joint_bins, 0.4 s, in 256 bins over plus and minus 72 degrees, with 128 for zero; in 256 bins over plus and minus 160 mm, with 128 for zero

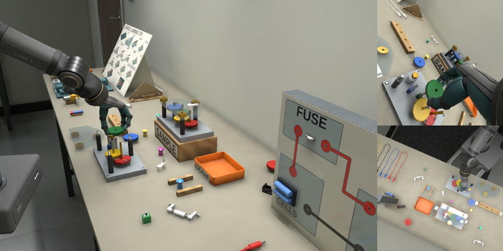R joints -8 -7 0 129 36 29 -56, 425 119 907, 0 0 -100, 80 59 0, 41, tips 13 12 105, 18 66 105, 3 65 105. Torso joints 443. Base. Camera 531 -839 1321, 10 91 -40, 99 -11 -1

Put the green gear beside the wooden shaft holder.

138 144 114 114 141 140 98 82 128 128 128 128 128 128 128 128 128 128 128 128 128
